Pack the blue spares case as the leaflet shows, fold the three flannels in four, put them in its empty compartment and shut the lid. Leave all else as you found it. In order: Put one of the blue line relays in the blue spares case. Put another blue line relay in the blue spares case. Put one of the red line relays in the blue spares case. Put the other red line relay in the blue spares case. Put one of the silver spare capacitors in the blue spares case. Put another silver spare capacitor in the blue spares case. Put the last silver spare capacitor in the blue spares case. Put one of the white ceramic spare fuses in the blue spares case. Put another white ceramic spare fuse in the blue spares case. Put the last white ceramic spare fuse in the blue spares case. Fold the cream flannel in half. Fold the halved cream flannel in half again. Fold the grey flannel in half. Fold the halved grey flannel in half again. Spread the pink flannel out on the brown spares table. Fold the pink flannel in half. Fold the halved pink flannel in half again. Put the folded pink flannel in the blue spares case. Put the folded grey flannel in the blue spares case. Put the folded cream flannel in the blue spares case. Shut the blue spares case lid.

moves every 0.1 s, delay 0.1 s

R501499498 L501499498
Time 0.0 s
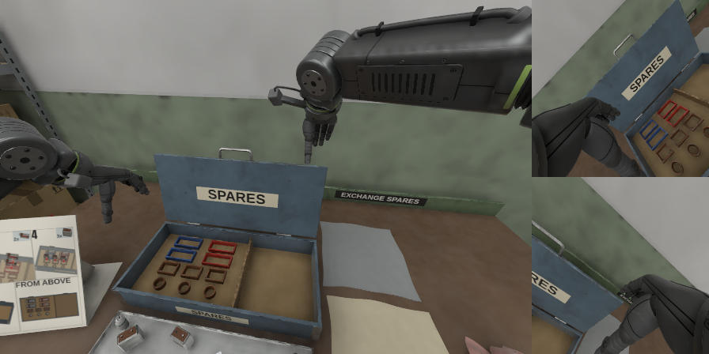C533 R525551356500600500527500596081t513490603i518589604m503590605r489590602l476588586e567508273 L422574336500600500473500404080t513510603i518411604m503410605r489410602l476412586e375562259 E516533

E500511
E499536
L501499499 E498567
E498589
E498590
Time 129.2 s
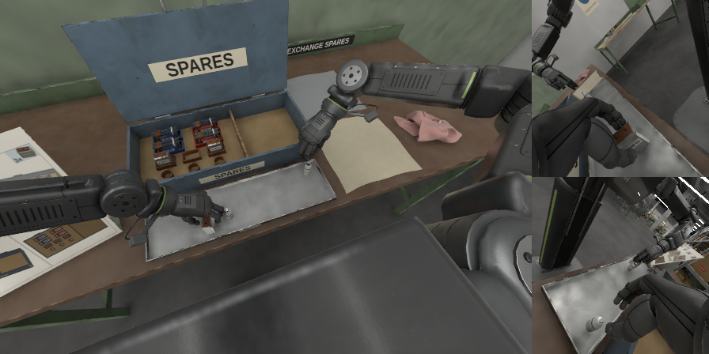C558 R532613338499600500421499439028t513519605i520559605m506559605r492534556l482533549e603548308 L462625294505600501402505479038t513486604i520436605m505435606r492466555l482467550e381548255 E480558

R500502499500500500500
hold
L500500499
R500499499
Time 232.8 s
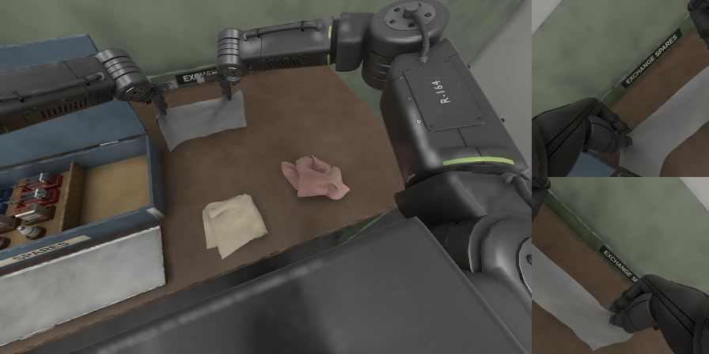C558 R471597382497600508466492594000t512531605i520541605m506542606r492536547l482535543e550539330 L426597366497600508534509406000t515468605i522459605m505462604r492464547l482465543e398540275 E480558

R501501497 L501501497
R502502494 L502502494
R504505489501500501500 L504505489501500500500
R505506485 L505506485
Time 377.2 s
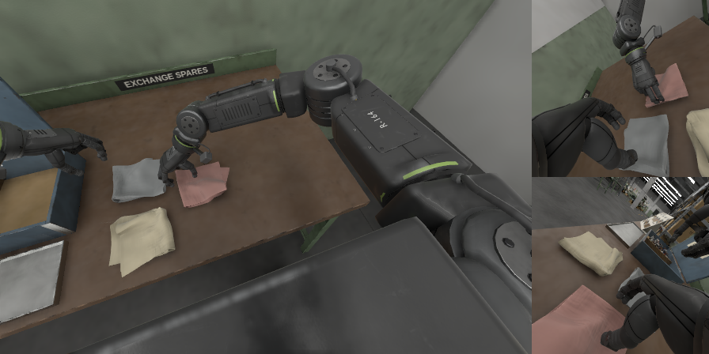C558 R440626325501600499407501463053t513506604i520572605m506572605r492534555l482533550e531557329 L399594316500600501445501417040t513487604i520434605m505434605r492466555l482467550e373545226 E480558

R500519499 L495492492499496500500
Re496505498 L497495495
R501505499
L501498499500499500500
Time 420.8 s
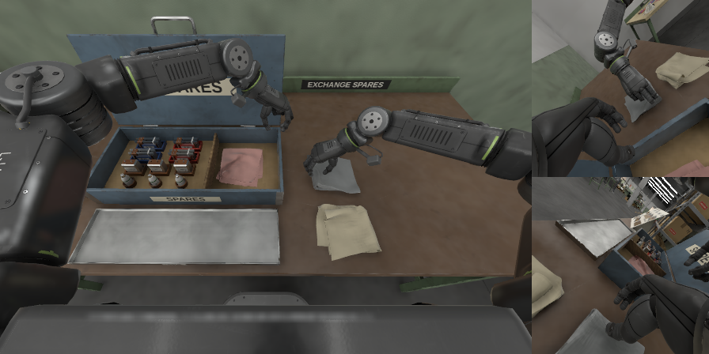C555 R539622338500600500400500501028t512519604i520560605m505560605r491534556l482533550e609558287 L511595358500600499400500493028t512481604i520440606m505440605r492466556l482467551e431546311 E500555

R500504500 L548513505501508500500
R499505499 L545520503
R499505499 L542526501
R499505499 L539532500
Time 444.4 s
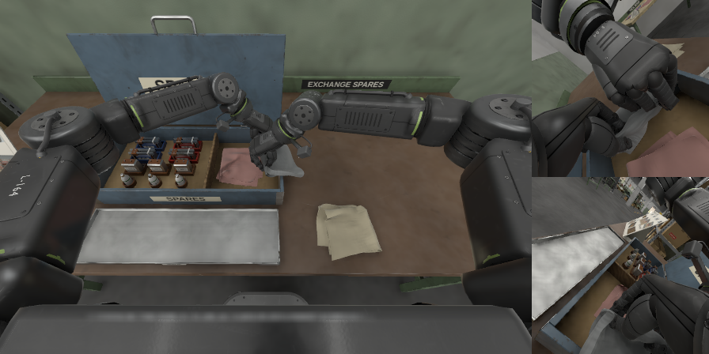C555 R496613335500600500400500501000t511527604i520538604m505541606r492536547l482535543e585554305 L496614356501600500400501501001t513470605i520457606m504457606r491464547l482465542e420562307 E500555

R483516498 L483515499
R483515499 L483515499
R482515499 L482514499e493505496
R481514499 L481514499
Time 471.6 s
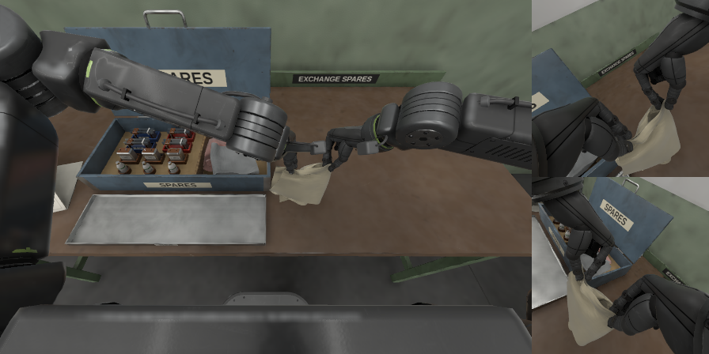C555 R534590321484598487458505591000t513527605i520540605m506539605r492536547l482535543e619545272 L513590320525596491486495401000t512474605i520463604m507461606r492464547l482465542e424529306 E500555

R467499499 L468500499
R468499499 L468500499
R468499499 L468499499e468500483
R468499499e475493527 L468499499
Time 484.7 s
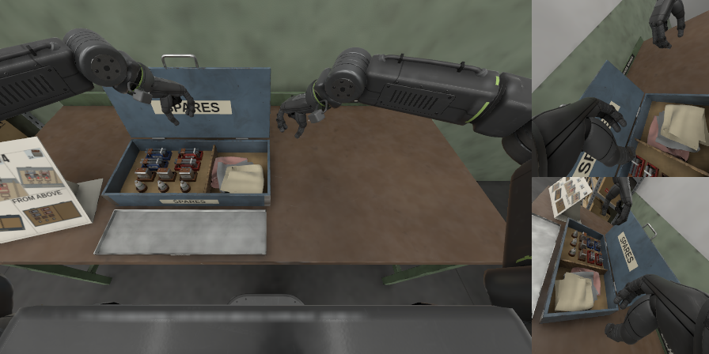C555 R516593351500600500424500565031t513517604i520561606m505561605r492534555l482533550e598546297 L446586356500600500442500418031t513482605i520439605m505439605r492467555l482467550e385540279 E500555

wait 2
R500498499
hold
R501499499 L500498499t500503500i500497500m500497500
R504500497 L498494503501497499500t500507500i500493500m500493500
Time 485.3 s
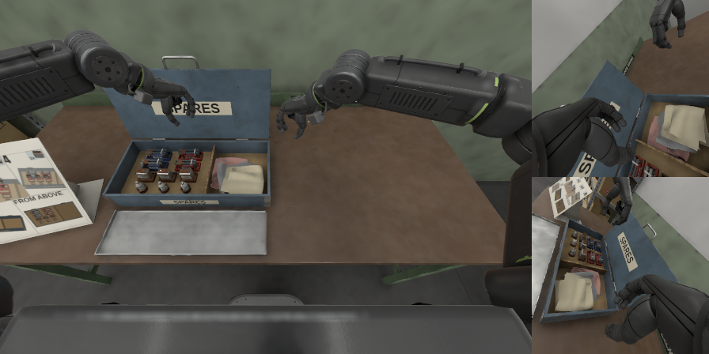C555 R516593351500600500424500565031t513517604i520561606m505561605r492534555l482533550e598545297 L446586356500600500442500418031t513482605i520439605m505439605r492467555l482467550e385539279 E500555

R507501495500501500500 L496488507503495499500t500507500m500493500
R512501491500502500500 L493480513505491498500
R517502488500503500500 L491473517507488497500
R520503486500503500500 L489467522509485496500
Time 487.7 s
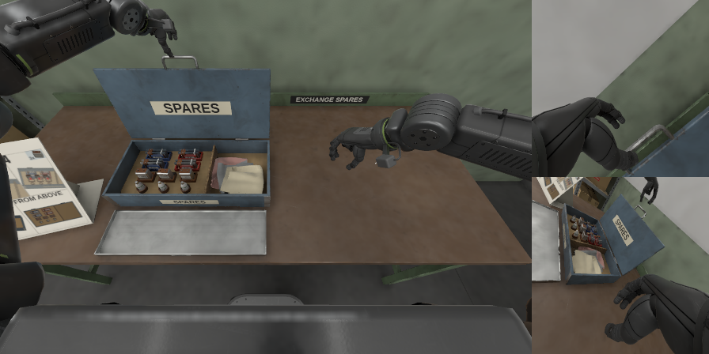C555 R548600331500600500436500577031t513517604i520561606m505561605r492534555l482533550e623550267 L433563406501593537500537407045t512490605i520432605m505431605r492467555l482467550e405535298 E500555

hold
hold
hold
R499499499
L499499498
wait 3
L500501499
L500503500
L500506501
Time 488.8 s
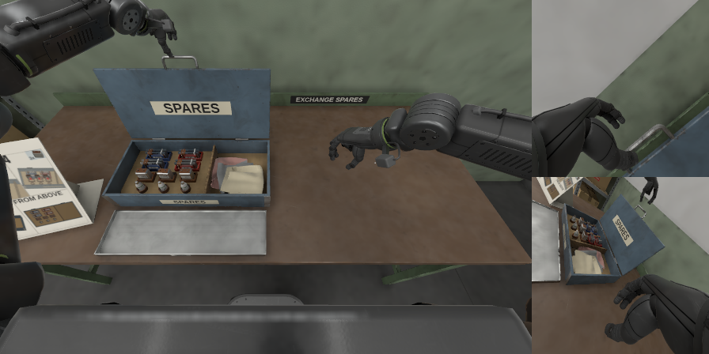C555 R548600331500600500436500577031t513517604i520561606m505561605r492534555l482533550e622550267 L433564406501593537500537407045t512490605i520432605m505431605r492467555l482467550e405535298 E500555

L500509502
L501511503
L501512503
L501513503
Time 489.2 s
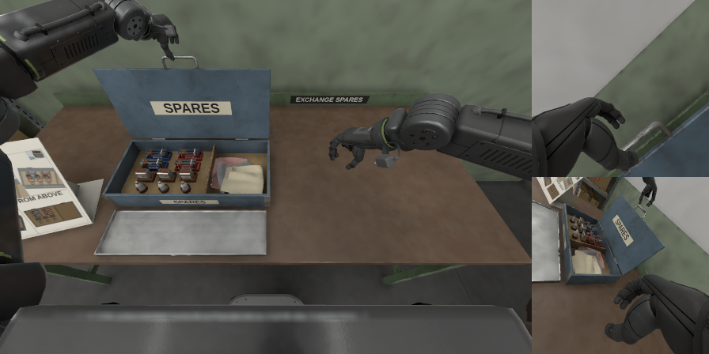C555 R548600331500600500436500577031t513517604i520561606m505561605r492534555l482533550e622550267 L433567408501593537500537407045t512490605i520432605m505431605r492467555l482467550e406537299 E500555

L500513503
L500513504
L500513504
L500511504
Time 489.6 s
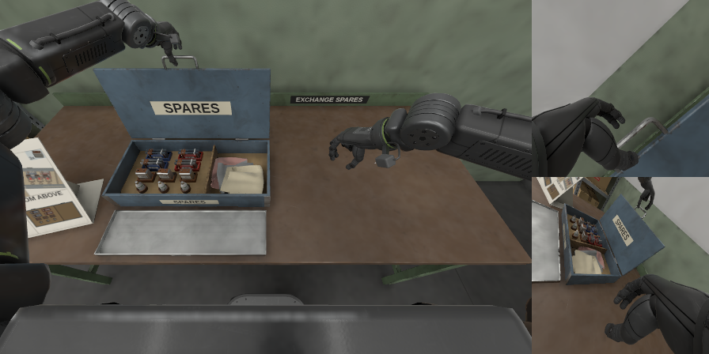C555 R548600331500600500436500577031t513517604i520561606m505561605r492534555l482533550e622550267 L433571409501593537500537407045t512490605i520432605m505431605r492467555l482467550e407539300 E500555

L500510502
L500507501
L500506500e505499503
Le504499502
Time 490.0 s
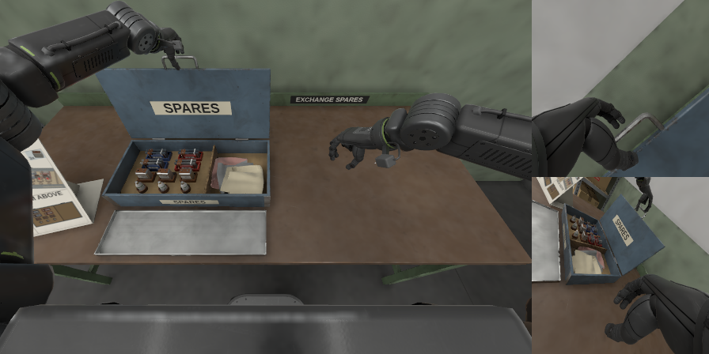C555 R548600331500600500436500577031t513517604i520561606m505561605r492534555l482533550e622550267 L433575411501593537500537407045t512490605i520432605m505431605r492467555l482467550e408541301 E500555

L500501499
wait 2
Lt500496500i500503500m500503500
Lt500494500i500505500m500505500
Lt500494500m500505500
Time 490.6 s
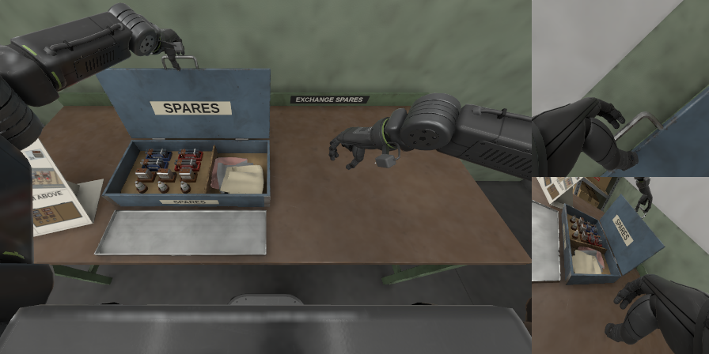C555 R548600331500600500436500577031t513517604i520561606m505561605r492534555l482533550e622550267 L433575411501593537500537407044t512489605i520433605m505432605r492467555l482467550e408540301 E500555

Lt500495500i500505500m500505500
Lt500496500i500504500m500505500
Lt500496500i500504500m500505500
Lt500496500i500504500m500505500
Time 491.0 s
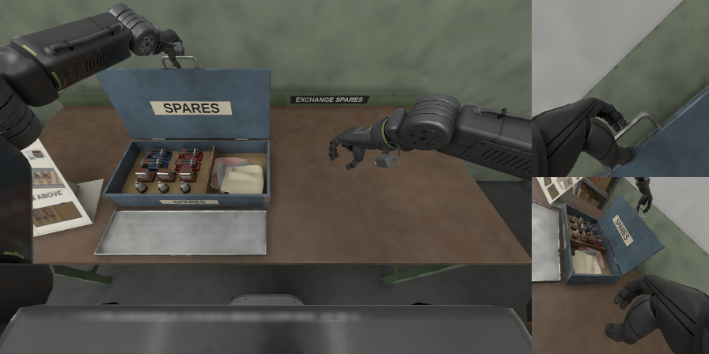C555 R548600331500600500436500577031t513517604i520561606m505561605r492534555l482533550e622550267 L433575411501593537500537407030t513482605i520439605m505439605r492467555l482467550e408540301 E500555

Lt500495500i500504500m500505500
Lt500495500i500504500m500505500
Lt500495500i500504500m500505500
Lt500495500i500504500m500505500
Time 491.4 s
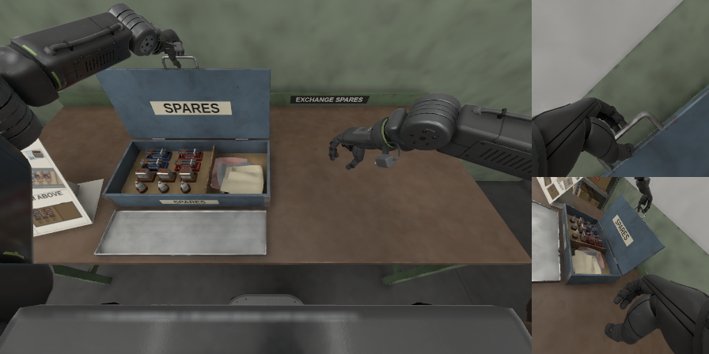C555 R548600331500600500436500577031t513517604i520561606m505561605r492534555l482533550e622550267 L433575411501593537500537407020t513477605i520444605m505445605r492467555l482467550e408540301 E500555

Lt500495500i500504500m500505500
Lt500495500i500504500m500505500
Lt500495500i500504500m500505500
Lt500495500i500504500m500505500
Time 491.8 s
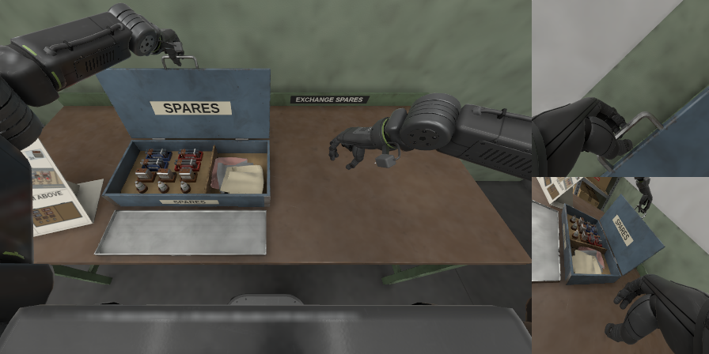C555 R548600331500600500436500577031t513517604i520561606m505561605r492534555l482533550e622550267 L433575411501593537500537407008t513471605i520449605m505451606r492467555l482467550e408540301 E500555

Lt500495500i500505500m500506500
Lt500494500i500505500
Li500505500
Lt500498499i500502500
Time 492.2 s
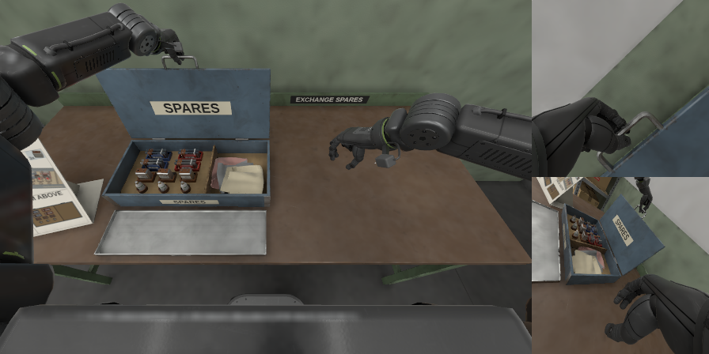C555 R548600331500600500436500577031t513517604i520561606m505561605r492534555l482533550e622550267 L433575411501593537500537407000t513466605i520454605m505457606r492467555l482467550e408540301 E500555

L500499499t501490496i499503498m500505497r500500499
Lt502480490i498507496m499510494r500500498l500499498
Lt503471484i497512494m498514491r500500497l501500498
Lm498512492l501500498
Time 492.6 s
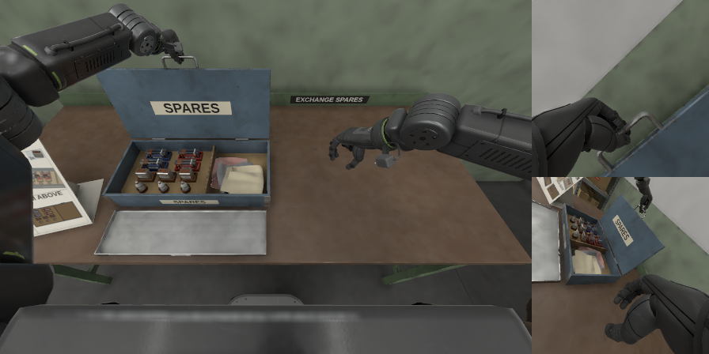C555 R548600331500600500436500577031t513517604i520561606m505561605r492534555l482533550e623550267 L433576411501593537500537407000t513464604i520457604m506459605r492467554l482467549e408540301 E500555

Lr500500498l501500498
Lr500500498l500500498
Lt503475486r500500498l500500498
Lr500500498l500500498
Lm499507496r500500498
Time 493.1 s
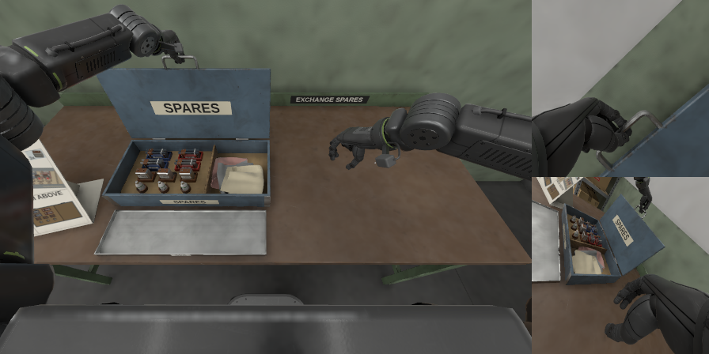C555 R548599331500600500436500577031t513517604i520561606m505561605r492534555l482533550e623550267 L433576411500593537500537407000t514461603i522458604m504464602r492467550l482467545e409540301 E500555

Lr500499498l500499498
hold
Li495510495
L501496497r499499499l500499499
L501496494m499507495
L501495489
L501494484i494511494r500499499
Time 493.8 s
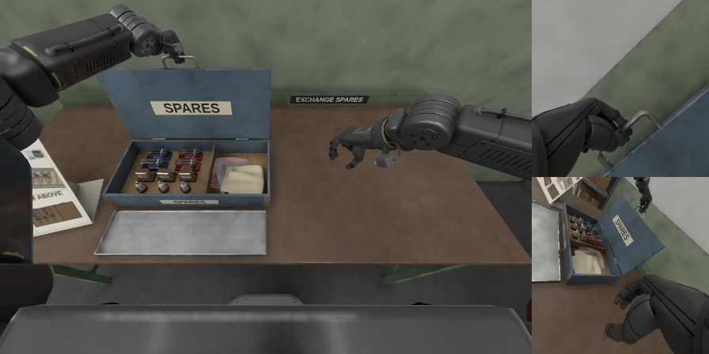C555 R548600331500600500436500577031t513517604i520561606m505561605r492534555l482533550e623550267 L433576411500593537500537407000t514461603i523458604m505464602r492465548l482465543e408540301 E500555

L501493478t503477487i493512494m499508495
L501492474i495513493r500499499
L500493472501500500500t503477486i497514493m499508495
L501493472
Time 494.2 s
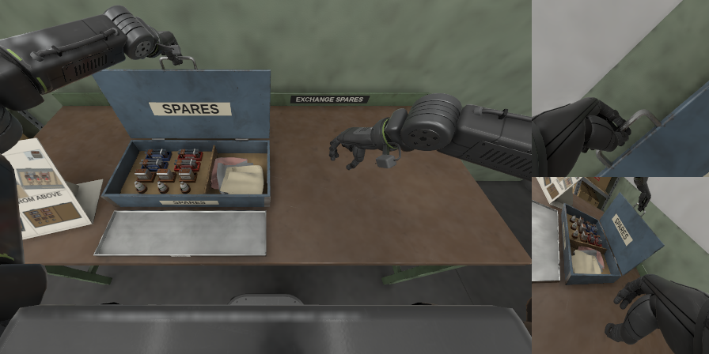C555 R548600330500600500436500577031t513517604i520561606m505561605r492534555l482533550e623550266 L433575405500593537500537407000t514460603i521457604m505463602r492464547l482465543e403539297 E500555

L501494473
L501495473t503477487
L500496473
L500497472e486497486
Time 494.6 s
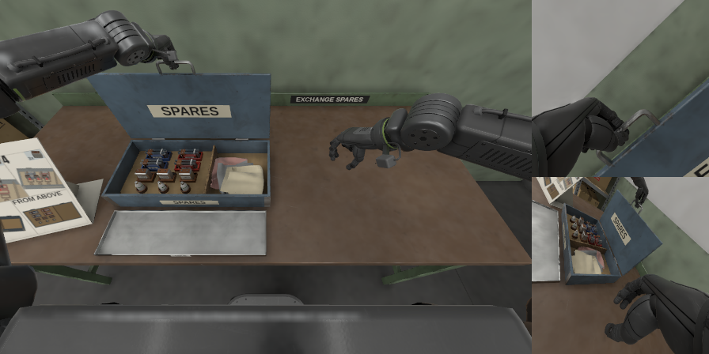C555 R548600330500600499436500577031t513517604i520561606m505561605r492534555l482533550e623550266 L433575397500593538500538407000t513460603i518455605m505463602r492464547l482465543e397539292 E500555

L500498472
L501498472
L500499472
L500500473501500500500
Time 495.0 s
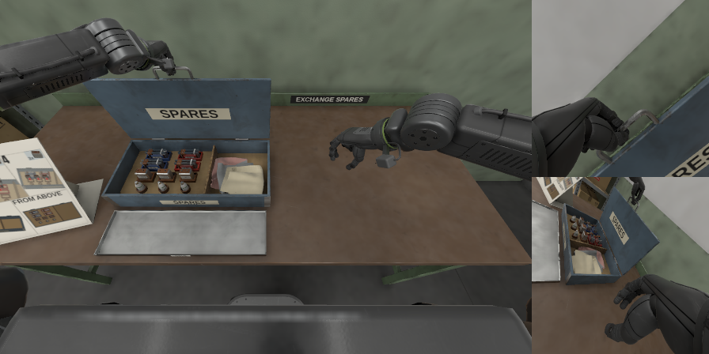C555 R548600330500600499436500577031t513517604i520561606m505561605r492534555l482533550e623550266 L433575389500593538500538407000t514460603i517455605m505463602r492464547l482465543e391539286 E500555

L500501473
L501501473
L500502473
L500503473
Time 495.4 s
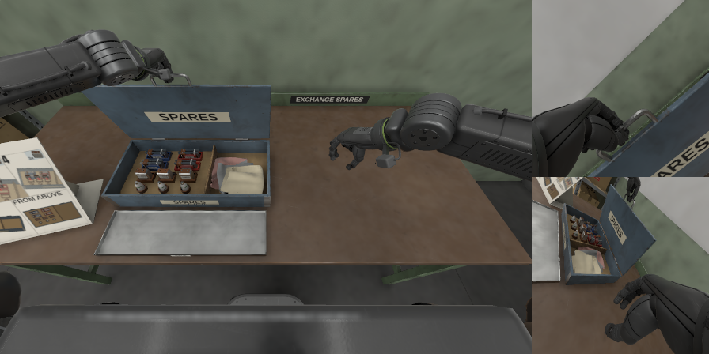C555 R548600330500600499436500577031t513517604i520561606m505561605r492534555l482533550e623550266 L433576382500592539500539408000t514460603i517455605m505463602r492464547l482465543e387540282 E500555

L500504474
L500505474
L501505475
L500504478e493500489
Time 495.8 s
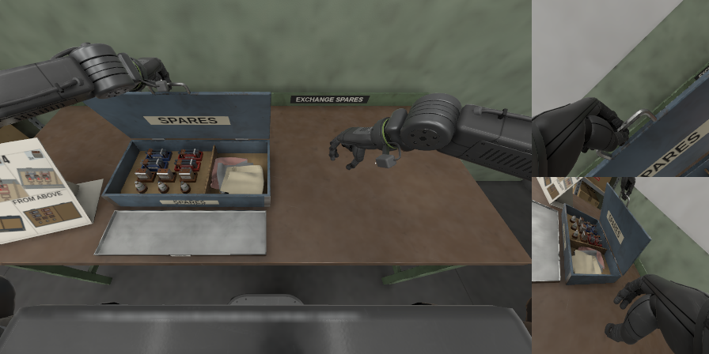C555 R548600330500600499436500577031t513517604i520561606m505561605r492534555l482533550e623550266 L433578374500592539500539408000t514460603i517455605m505463602r492464547l482465543e383542276 E500555

Re499497502 L500504481
L500502485
L501501489
L500500492500500500500
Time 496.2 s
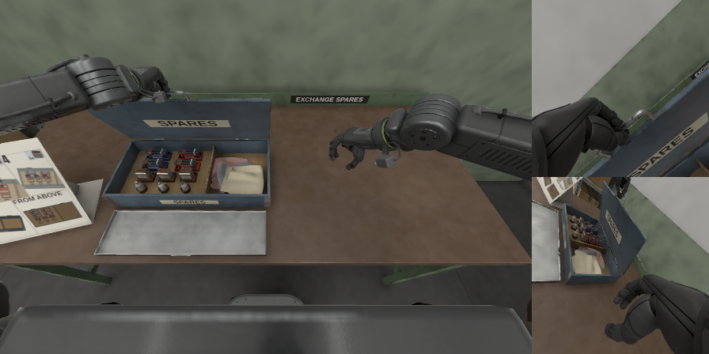C555 R548600330500600499436500577031t513517604i520561606m505561605r492534555l482533550e623550267 L433580369500592539500539408000t514460603i517455605m505463602r492464547l482465543e381542274 E500555

hold
hold
hold
L500500494
L500502491
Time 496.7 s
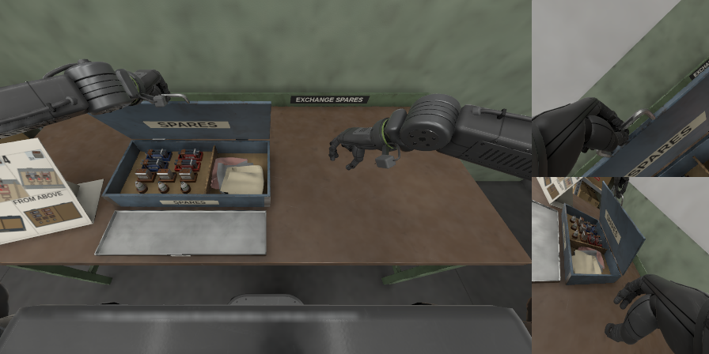C555 R548600330500600500436500577031t513517604i520561606m505561605r492534555l482533550e623549267 L433581368500592539500539408000t514460603i517455605m505463602r492464547l482465543e381542273 E500555

L500505487
L500507483
L499510480
L499511478
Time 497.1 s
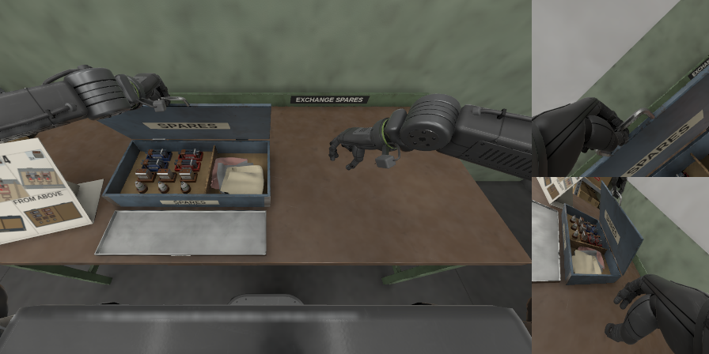C555 R548600331500600500436500577031t513517604i520561606m505561605r492534555l482533550e623550267 L433583364500592539500539408000t514459603i517454605m505463602r492464547l482465543e379544271 E500555

L499513477500500500500
L500514476
L500514476
L500515477500500500500
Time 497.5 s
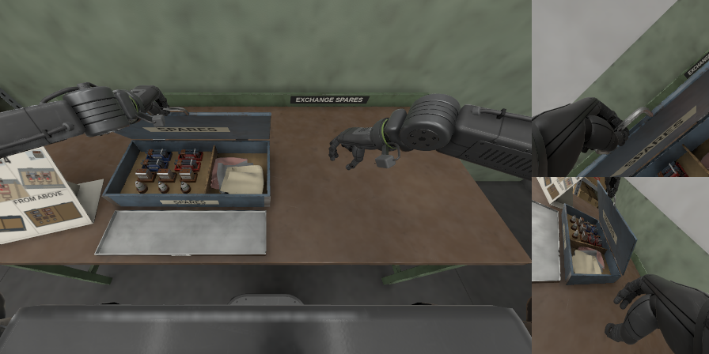C555 R548600331500600500436500577031t513517604i520561606m505561605r492534555l482533550e622550267 L433586359500592539500539408000t514459602i517454605m505463602r492464547l482465543e377546268 E500555

L500515478
L500515478
L500516478i499515493
L500516479501500500500
